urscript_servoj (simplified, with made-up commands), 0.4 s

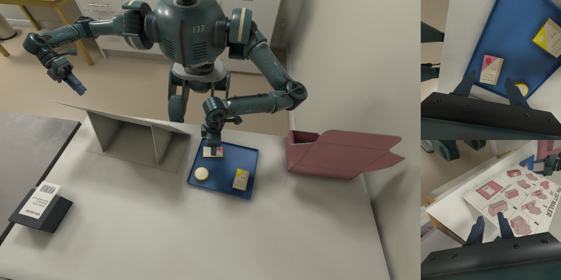R joints 131 112 -115 113 -59 83 -159, 332 -392 179, 31 64 -70, 11 71 69, 30. L joints 69 43 -70 109 78 -100 -18, 431 171 69, 0 -1 -100, 99 17 0, 64. Torso joints 331. Base. Camera 843 241 738, -54 -11 -83, -18 98 -1
right: servoj([2.2781, 1.9505, -2.0012, 1.9791, -1.0337, 1.4554, -2.7726])
right: rq_move(185)
left: servoj([1.2095, 0.7483, -1.2146, 1.9044, 1.3577, -1.7450, -0.3122])
left: rq_move(106)
set_torso([0.331])
set_base([0.000, 0.000, 0.0000])

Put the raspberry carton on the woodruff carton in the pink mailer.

left: servoj([1.1300, 0.7456, -1.2589, 1.8836, 1.2716, -1.6638, -0.3334])
